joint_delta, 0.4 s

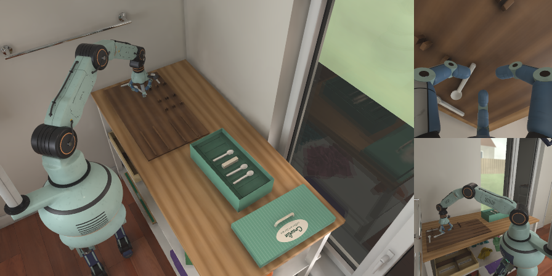R joints 50 58 63 7 54 -161, 396 -501 42, 0 0 -100, -29 96 0, 44, tips 0 -30 133, 26 15 132, -26 15 133. Torso joints 281. Base. Camera -1054 -31 1274, 58 -35 -73, -52 -85 0

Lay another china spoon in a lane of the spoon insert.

R503494510503495495501t500500500i500500500m500500500 B555500500
